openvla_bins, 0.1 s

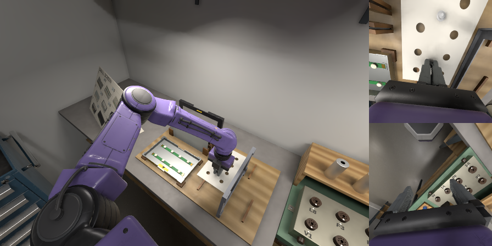R 442 348 301, 0 74 67, -23 -65 73, 94. L 149 216 756, 0 74 67, 79 41 -46, 8. Base. Camera 701, 0 -74 -67

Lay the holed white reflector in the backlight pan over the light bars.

128 128 128 128 128 128 255 123 125 119 128 128 128 1 128 128 128
